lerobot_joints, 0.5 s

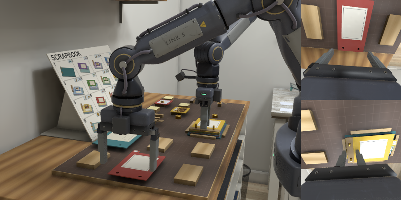R joints -36 44 4 99 -23 53 54, 392 51 53, 0 0 -100, 2 -100 0, 30. L joints 27 31 5 80 -24 63 -102, 489 439 60, 0 0 -100, -100 -1 0, 108. Torso joints 495. Base. Camera 190 1128 374, 33 -92 -22, -94 -34 1
{"right_j1.pos": -36.5, "right_j2.pos": 43.5, "right_j3.pos": 3.6, "right_j4.pos": 98.6, "right_j5.pos": -22.8, "right_j6.pos": 53.2, "right_j7.pos": 54.5, "right_grip.pos": 27, "left_j1.pos": 26.9, "left_j2.pos": 31.5, "left_j3.pos": 4.8, "left_j4.pos": 80.1, "left_j5.pos": -23.8, "left_j6.pos": 62.5, "left_j7.pos": -102.3, "left_grip.pos": 99, "t1.pos": 495.1, "forward.pos": 0.0, "left.pos": 0.0, "turn_left.pos": 0.0}

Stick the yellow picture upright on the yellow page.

{"right_j1.pos": -26.3, "right_j2.pos": 37.2, "right_j3.pos": 2.4, "right_j4.pos": 96.5, "right_j5.pos": -22.5, "right_j6.pos": 58.1, "right_j7.pos": 41.6, "right_grip.pos": 71, "left_j1.pos": 26.9, "left_j2.pos": 31.5, "left_j3.pos": 4.8, "left_j4.pos": 80.1, "left_j5.pos": -23.8, "left_j6.pos": 62.5, "left_j7.pos": -102.3, "left_grip.pos": 99, "t1.pos": 495.2, "forward.pos": 0.0, "left.pos": 0.0, "turn_left.pos": 0.0}
